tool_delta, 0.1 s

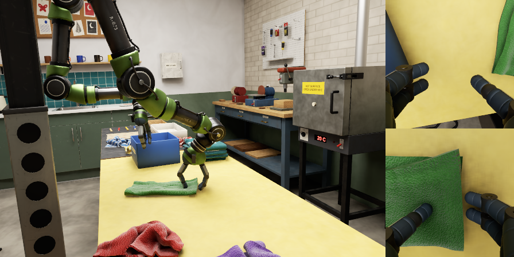R -15 409 1069, -7 100 0, 100 7 -4, 41, tips 0 -31 146, 12 27 146, -12 28 146. L -224 275 1259, 10 99 3, -4 3 -100, 53, tips 0 36 146, 12 -34 147, -12 -34 147. Base. Camera 1227, -1 17 99, 100 4 0

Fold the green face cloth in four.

R500500501500500500491t500505500i500495500m500495500 L500500500500500500501t500500500i500500500m500499500 B500500500
